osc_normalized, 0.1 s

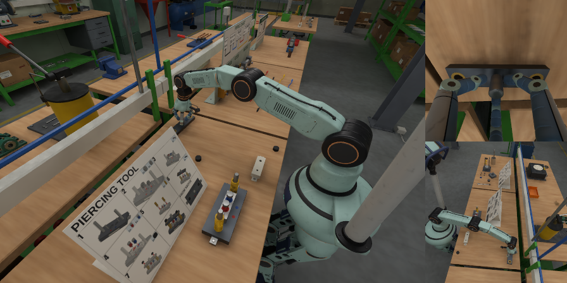R 696 -209 43, 14 -4 -99, 60 80 5, 33, tips 0 -27 145, 21 12 145, -20 11 145. Base. Camera 219 599 704, 25 -71 -66, -93 -37 4

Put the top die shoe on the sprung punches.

[0.000, 0.000, 0.000, 0.000, 0.000, 0.000, 0.60, 0.000, 0.000, 0.000, 0.007, 0.005, 0.002, -0.010, 0.005, 0.002, 0.000, 0.000, 0.000]
